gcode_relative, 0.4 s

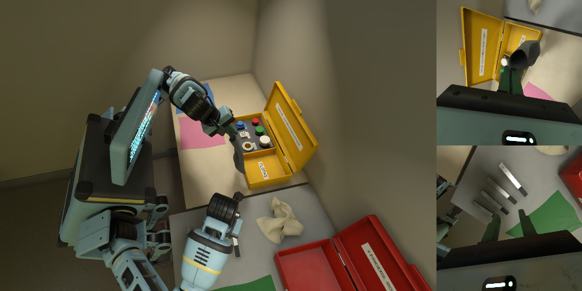R 436 -318 1003, 0 1 -100, 82 -57 -1, 40. L 553 -8 1135, 61 1 -79, -79 -2 -61, 2. Base. Camera 389 -546 1793, 11 59 -80, 97 -22 -3

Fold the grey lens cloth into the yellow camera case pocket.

T2 G91 G1 X18.3 Y-0.9 Z-2.7 A0.0 B0.0 C0.0 S0.2
